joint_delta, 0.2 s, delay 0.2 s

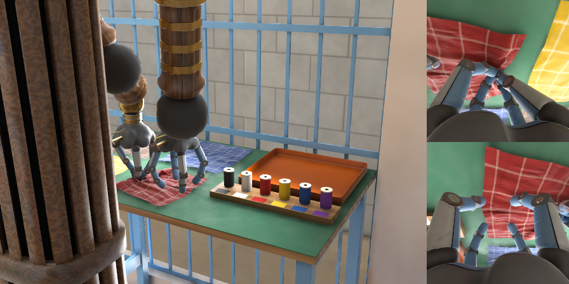R joints -48 5 10 84 -1 -89 -8, 465 70 14, 0 0 -100, 70 71 0, 80, tips 0 -50 179, 50 0 179, 0 50 179, -50 0 179. L joints -82 38 125 98 -31 -75 -85, 460 233 2, 1 1 -100, -72 70 0, 0, tips 0 1 180, 15 -1 168, 7 -11 174, -11 -10 183. Torso joints 628. Base. Camera -643 -750 618, 80 50 -33, 52 -85 -2

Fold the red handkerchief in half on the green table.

R500503499498500498501501t500500500i500500500m500500500r500500500 L504497498489503503501501t500473482i493501495m493525482r544509468
